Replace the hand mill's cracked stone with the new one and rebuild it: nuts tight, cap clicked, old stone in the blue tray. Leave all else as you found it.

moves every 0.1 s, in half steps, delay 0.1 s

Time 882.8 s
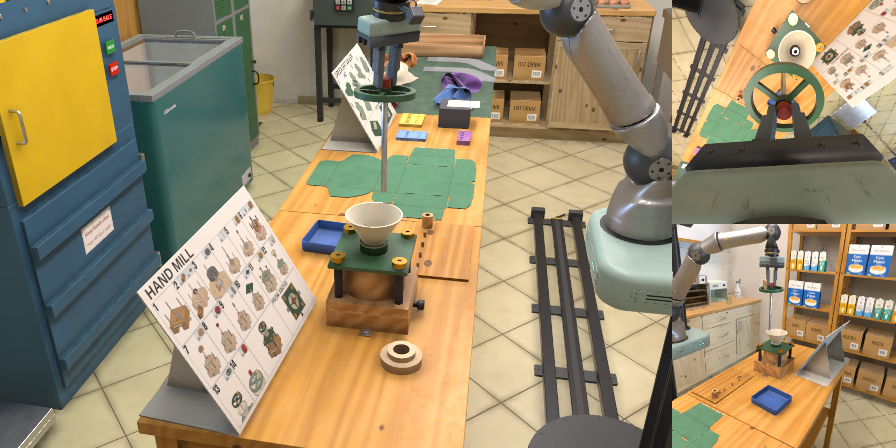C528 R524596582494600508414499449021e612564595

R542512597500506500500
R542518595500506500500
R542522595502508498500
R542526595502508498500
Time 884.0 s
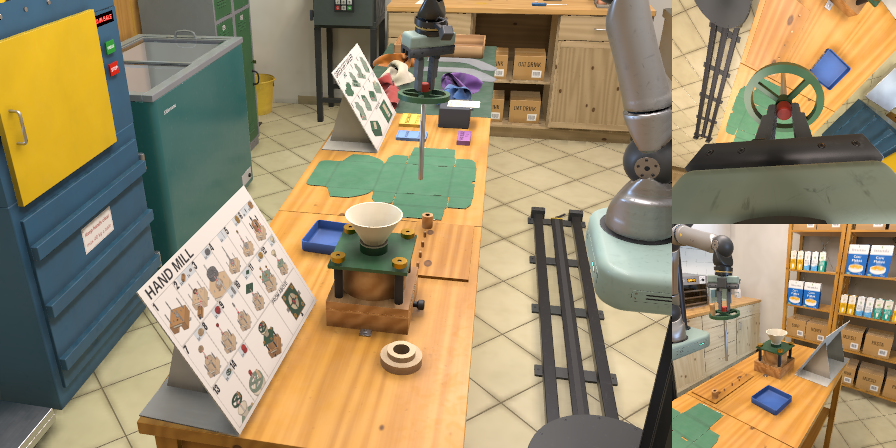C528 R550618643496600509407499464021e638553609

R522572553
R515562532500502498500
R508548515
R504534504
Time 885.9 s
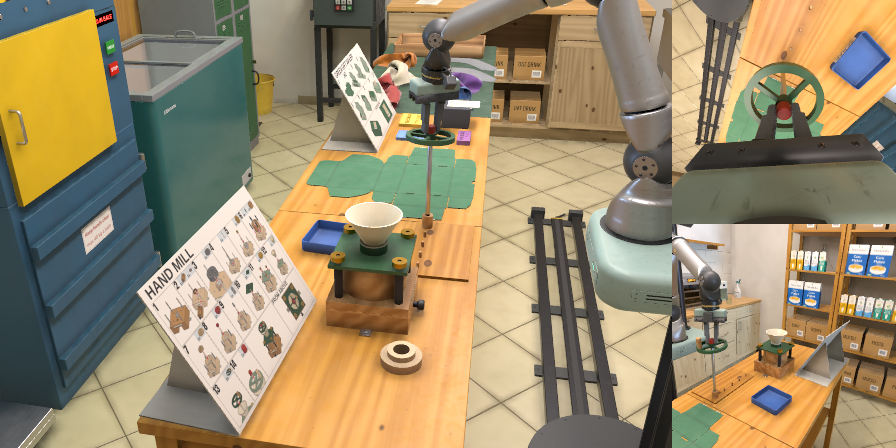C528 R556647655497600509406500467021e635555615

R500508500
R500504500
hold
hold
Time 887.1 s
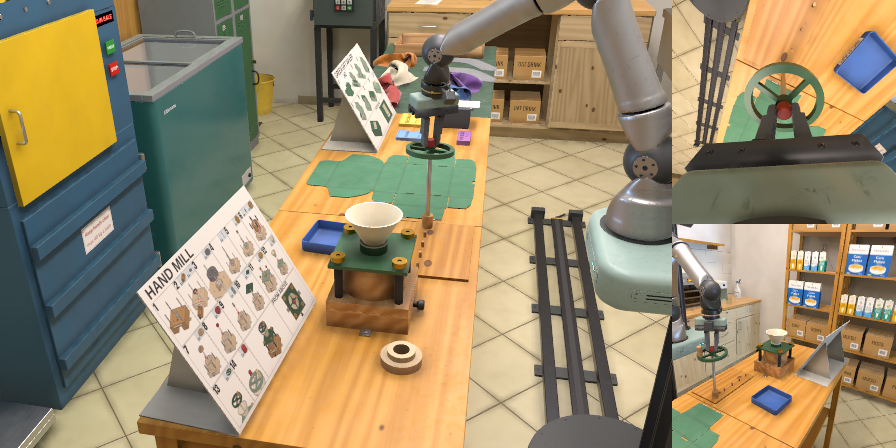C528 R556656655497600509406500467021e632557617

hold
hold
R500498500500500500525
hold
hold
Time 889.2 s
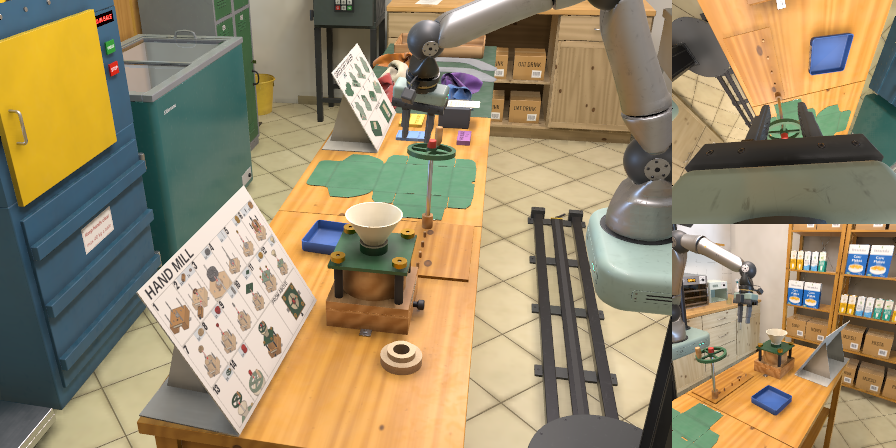C528 R542636611496596526407487535039e632554599

R468502404509544513500
R468504404509542513497
R468506404508542515500
R466508404510544517500
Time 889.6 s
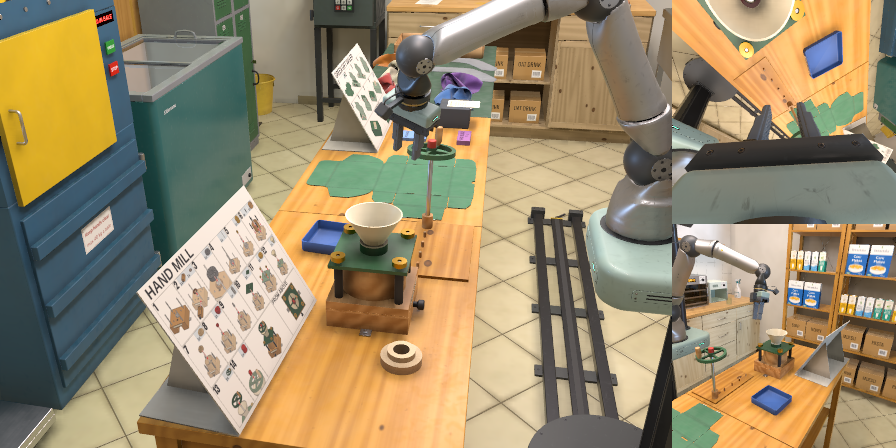C528 R535636589497594534425476561036e623558591

R468508404510544517500
R466512404508542517497
R466514406508542519500
R468518408510542521500
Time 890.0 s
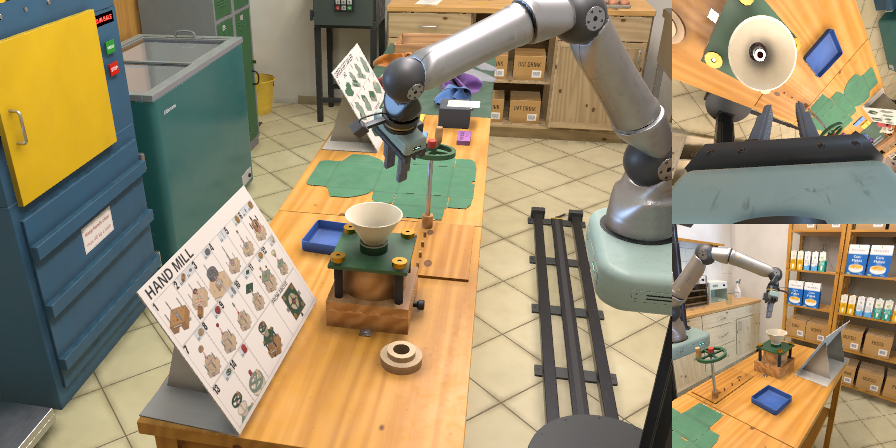C528 R527638568498591541453462580033e612565580

R467524410512542521500
R468530420510538519500
R472536441508532517500
R482536466504524515497
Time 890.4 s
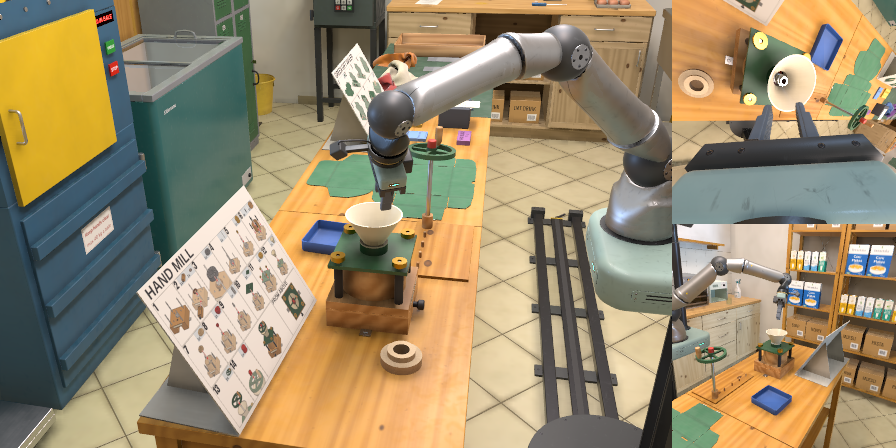C528 R520644549498587549485451586033e602579564

R489536489503514508500
R494528501502506504500
hold
R500502502
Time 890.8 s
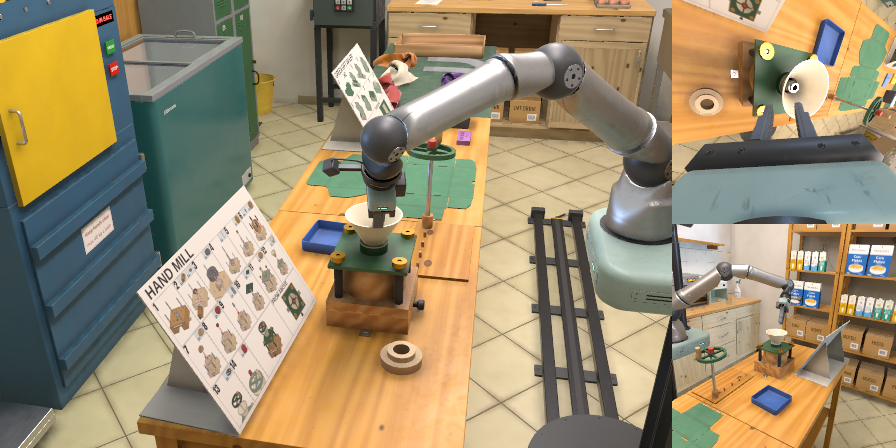C528 R518651547498586551497449586030e598585559

hold
hold
hold
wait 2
R501516508
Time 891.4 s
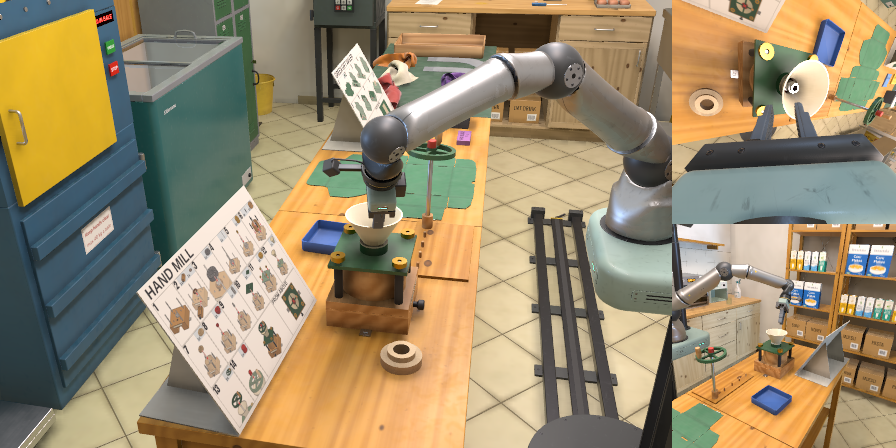C528 R518651547498586551496449586030e598585559

R502534518
R499544526
R499544526
R500536520
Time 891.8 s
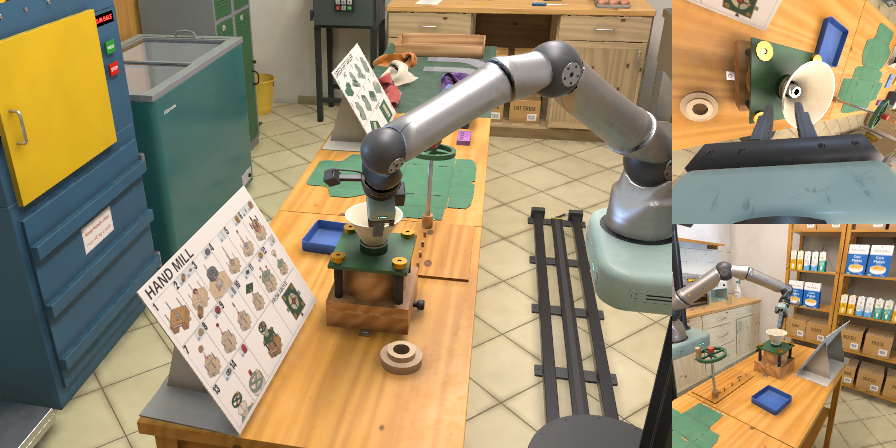C528 R518658551498586551496449586030e598585561

R500524514
hold
R500502502
hold
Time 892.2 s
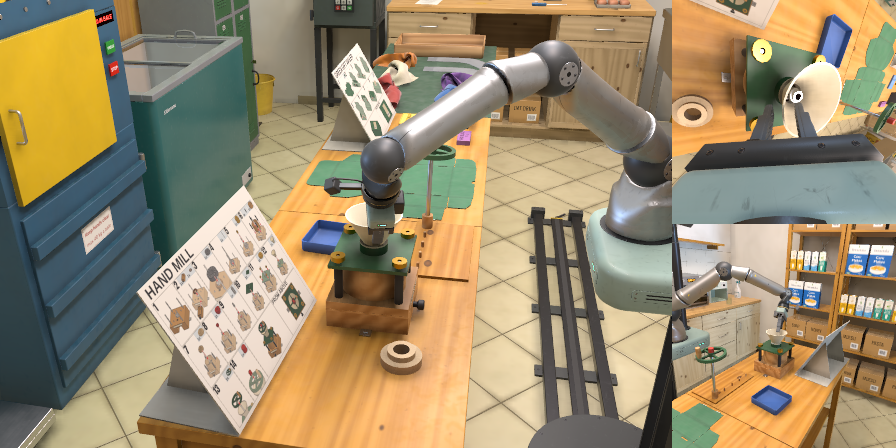C528 R518663554498586551496449586030e597585562

R500500500500500500470
hold
hold
hold
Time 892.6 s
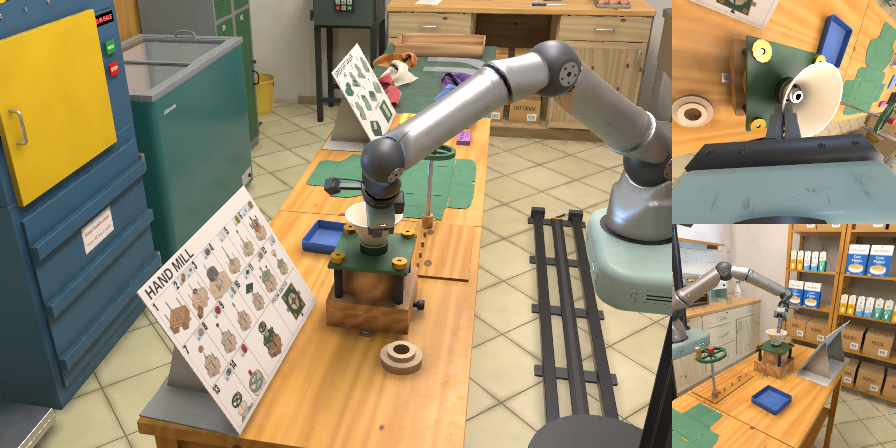C528 R518663554498586551496449586002e597585562

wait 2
R500480500
R500460500
R500446498
R498446496500496500500
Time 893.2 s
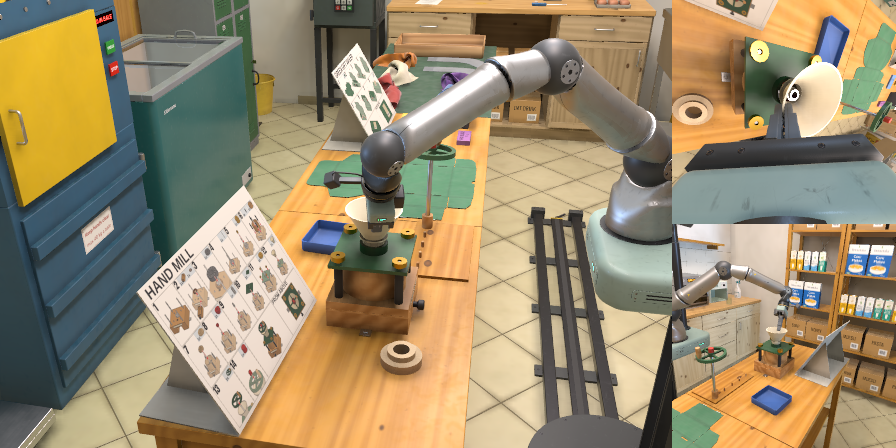C528 R518659554498586551496449586001e598584562

R492460481500488500500
R486476462502478500500
R476500439502464500500
R468518422500454500500
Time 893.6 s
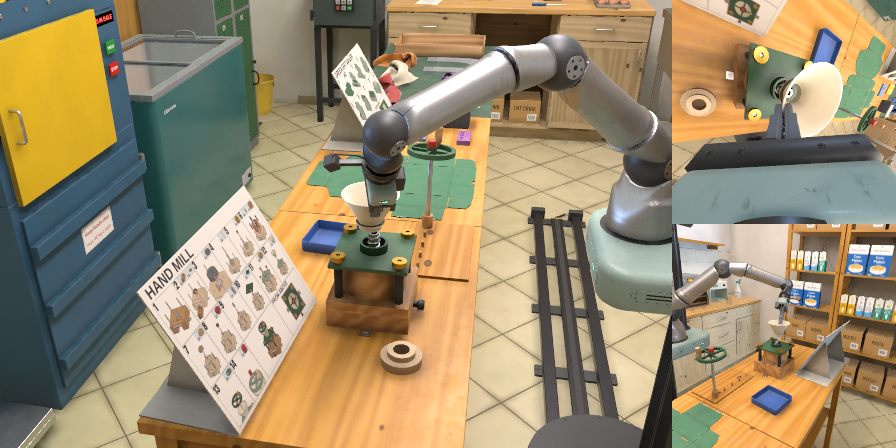C528 R517650549493586551488449585001e599583561

R465538418500448500500
R466554420500448500500
R469568430500454502500
R472582441500462502500
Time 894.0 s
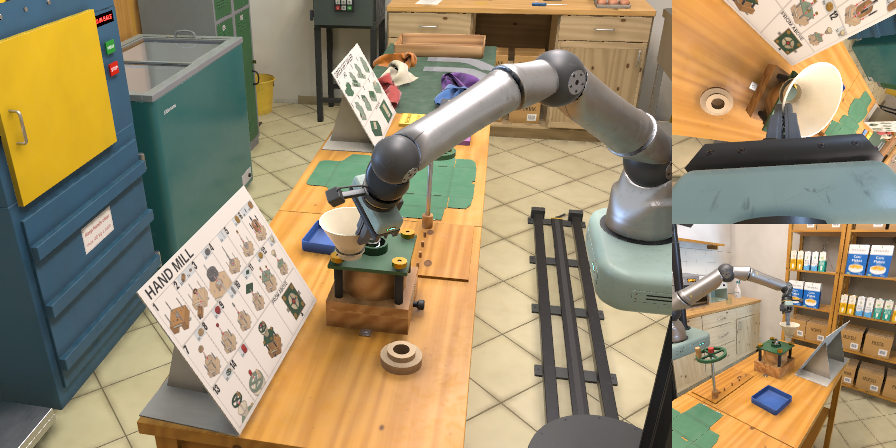C528 R509657532476586545458449575001e598589555

R479592455500470500500
R483598468500478500500
R490598479498486500500
R493594487500490502500
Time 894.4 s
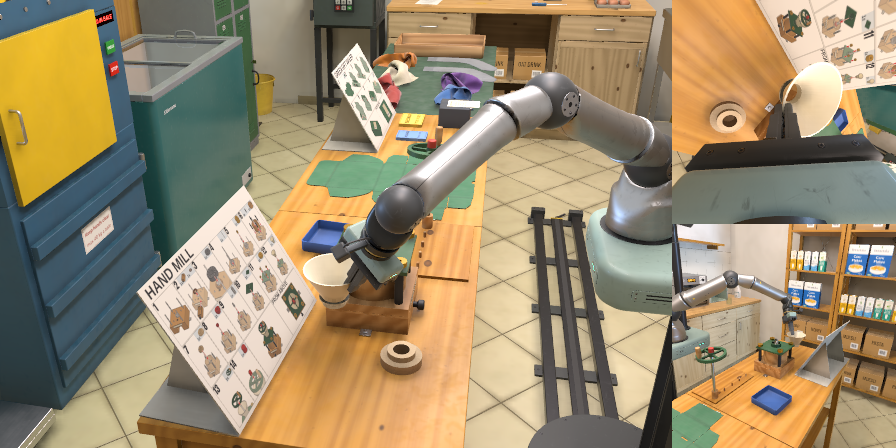C528 R505677522466586538441449563001e594598550

R496578496
R500560498500498500500
R500530500
R500508500
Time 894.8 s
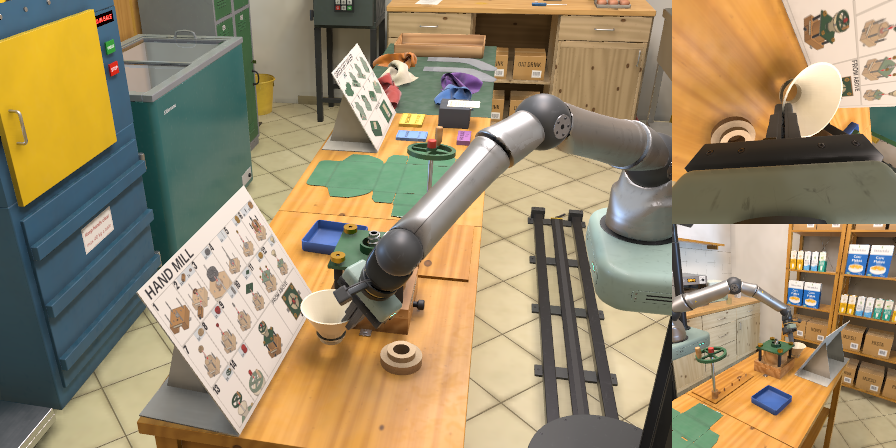C528 R504694520464586536439449560001e591606547

hold
hold
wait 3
R500514500498500500500
R498526500
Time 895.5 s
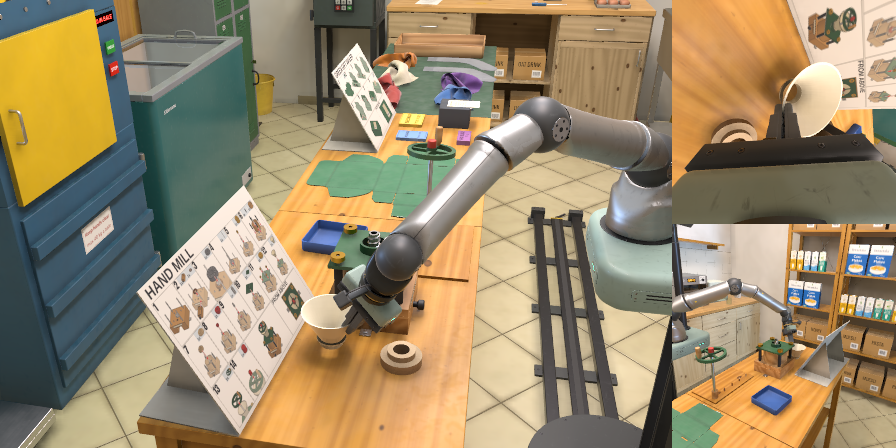C528 R504695520464586536439449560001e591606547

R498526500
R498518500
R500508500498500500500
hold
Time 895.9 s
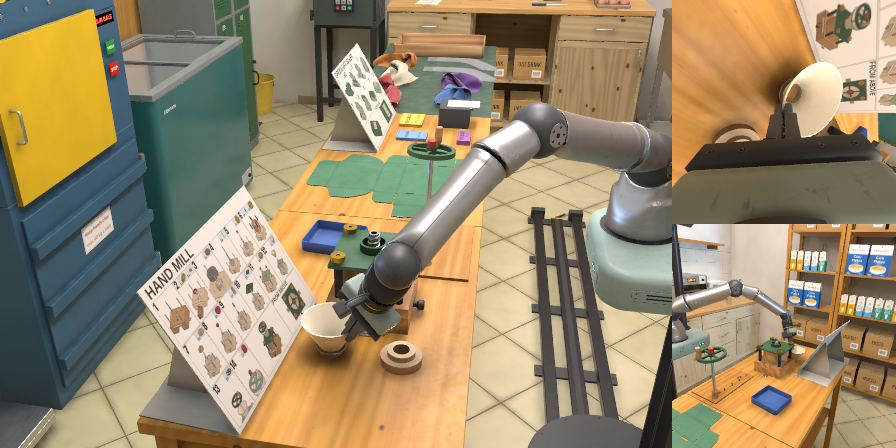C528 R503701520464586535438450561001e590609547

hold
R500504500500500498528
hold
R500500500500500500500
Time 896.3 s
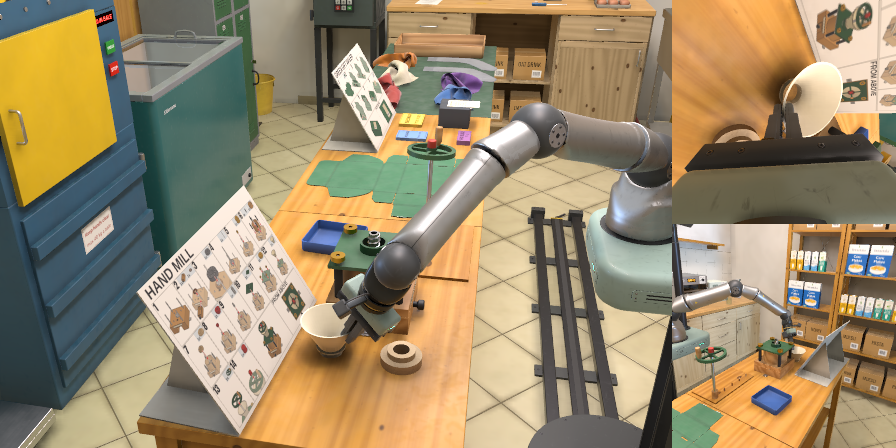C528 R503701520464587535438450561019e590609547

hold
R502496498
R507484493
R513466487
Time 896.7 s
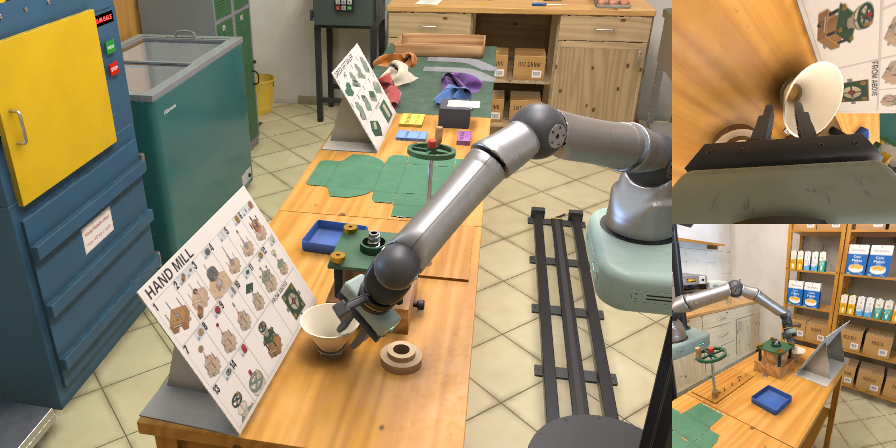C528 R503701520464587535438450561029e590609547

R520448484498506502500
R523436490492514503500e517454512
R521432508483532506500
R515436532475552511503
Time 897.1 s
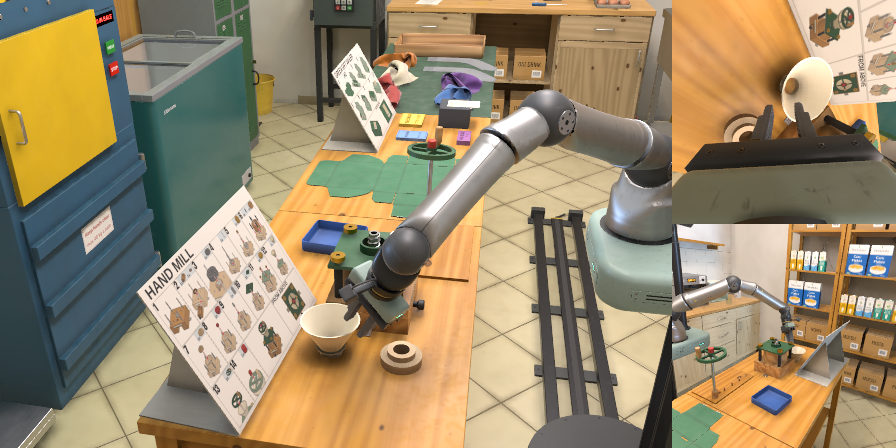C528 R508690517465587534442451565029e593601548

R509444547468566515500
R506450559464574514500
R501458566464578512500
R499464566467578510500
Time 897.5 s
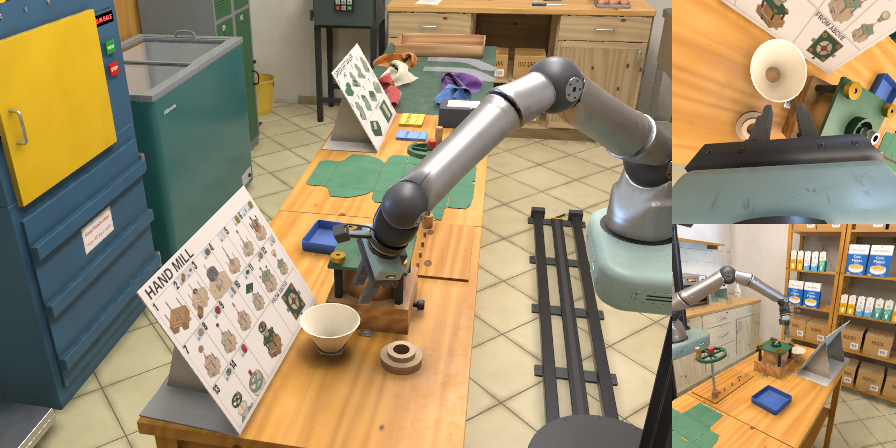C528 R510677526470591528485466593032e597589556

R499468568469580509500
R496470570471582509504
R496474570471582507500
R494476570473582505500
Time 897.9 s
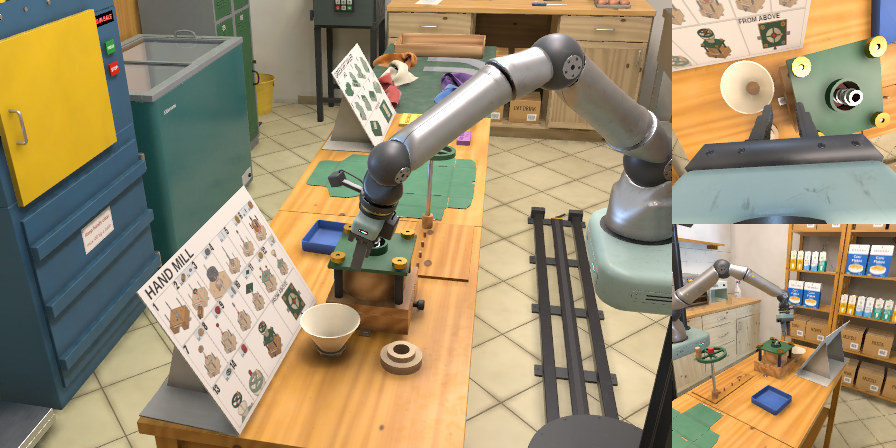C528 R509670542479595521545490589036e599582564

R494480572475582503500
R494482572478582502500
R494484572478584500500
R492486572480584498504
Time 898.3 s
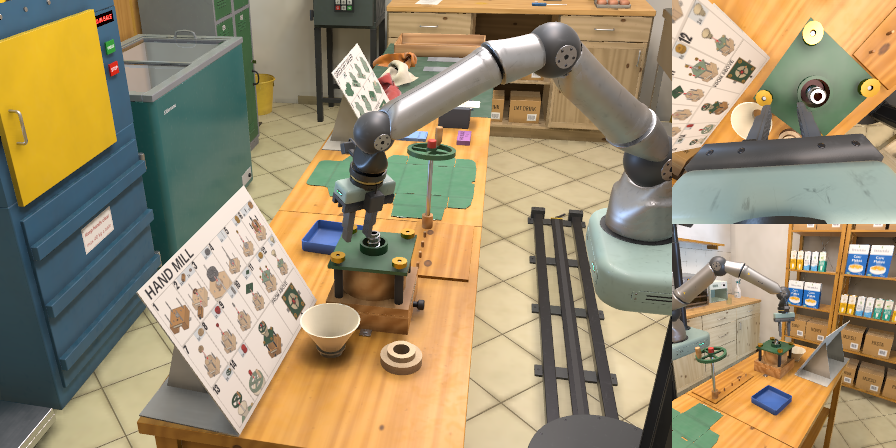C528 R508665557487598513589506545036e599579572

R494492574482584496500
R494498574484584496505
R493506568487580495500
R494516560489570493500
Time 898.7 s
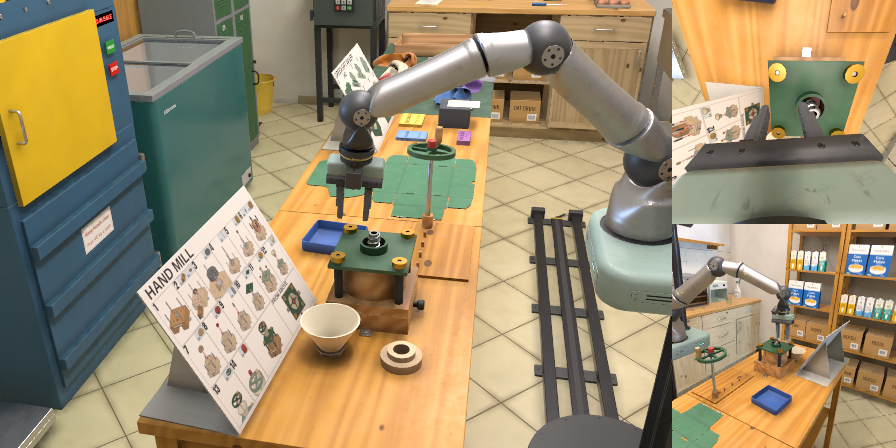C528 R507663573495600505598506480041e596579578

R495526542492548495500e482516522
R499530524496528498500e486512515
R499520508500512498500e493508505
Re498504502
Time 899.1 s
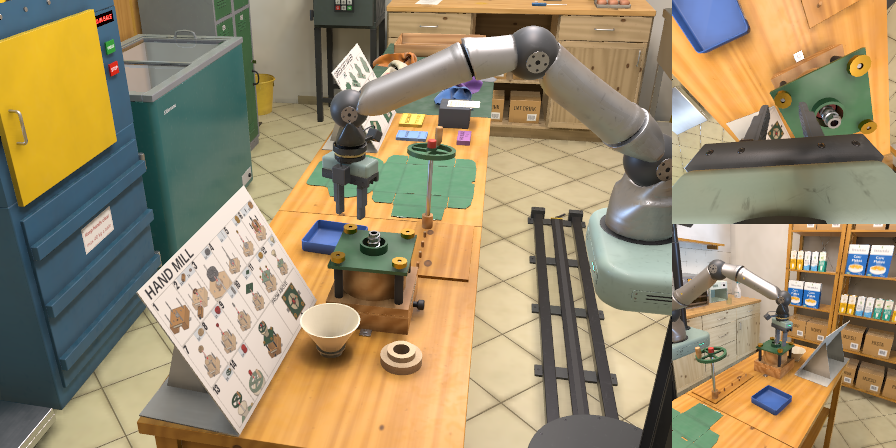C528 R506668583500600500583500444041e593583582

hold
hold
R500500500
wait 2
R500512500
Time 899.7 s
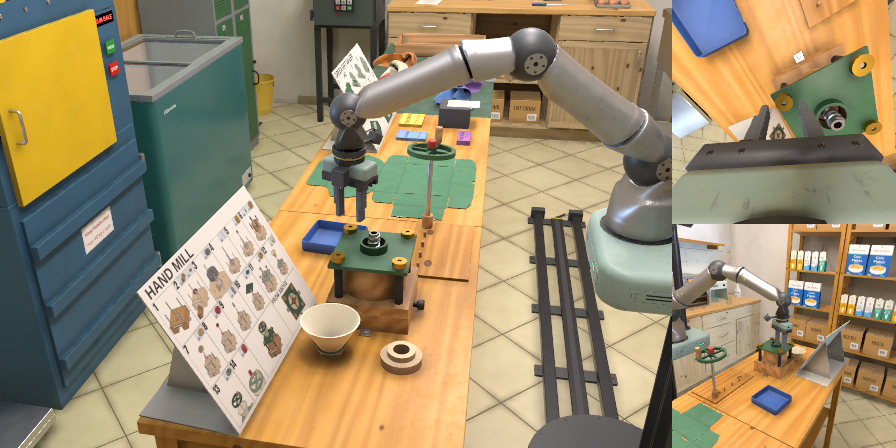C528 R506669583500600500582500443041e592584583

R500526500
R500534498
R500532498
R500524500
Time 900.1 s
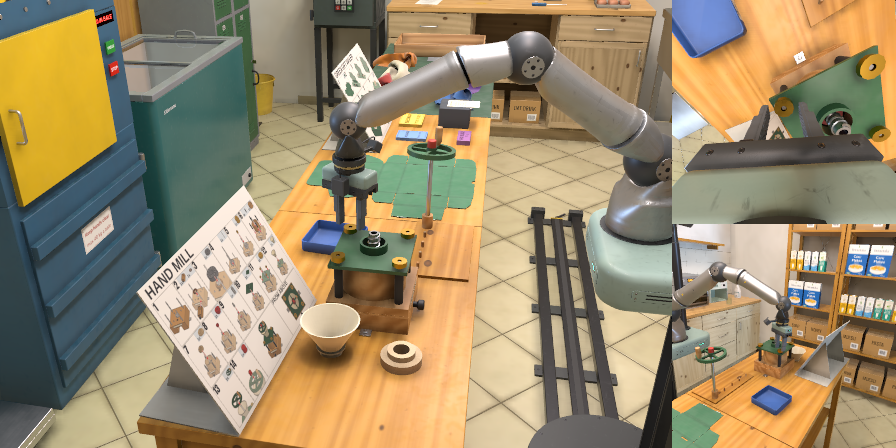C528 R506675583500600500582500443041e591585582

R500518500
hold
hold
R500500500500500500460
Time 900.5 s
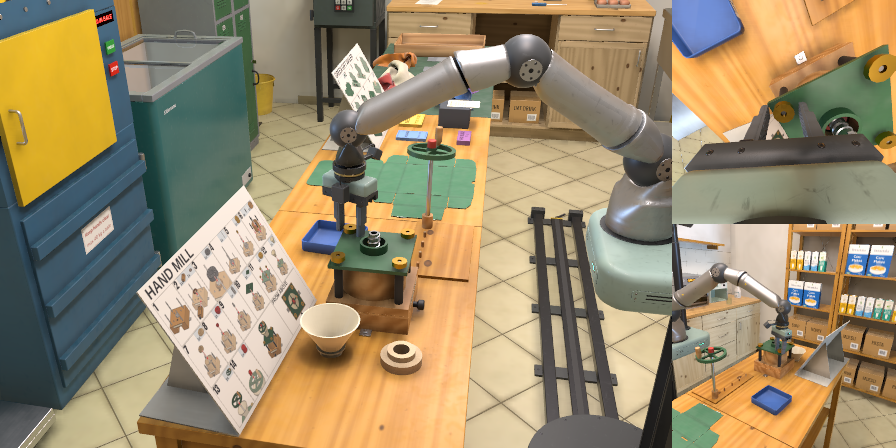C528 R506678583500600500582500443041e590586582

R500500500500500500460
R500500500500500500460
R500500500500500500490
R500500500500500500490
R500500500500500500490
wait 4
R500500500500454500500
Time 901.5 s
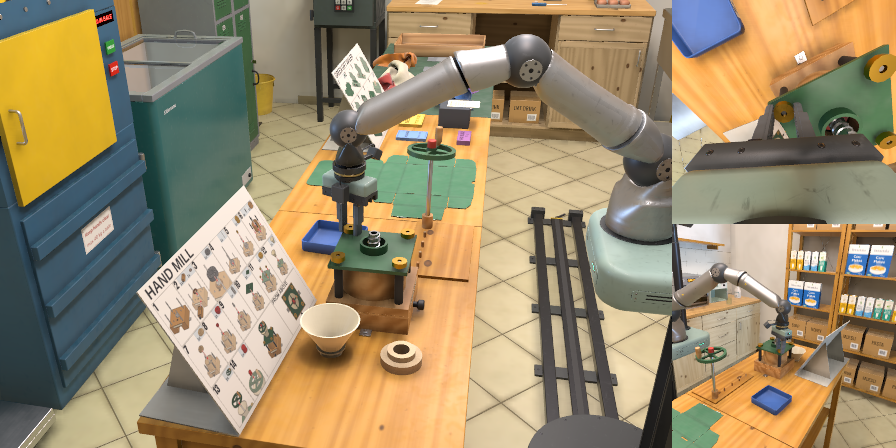C528 R506678583500600500582500443027e590586582

R500500500500406500500
R500500500498390500500
R500500500498390500500
R500500500500390500500
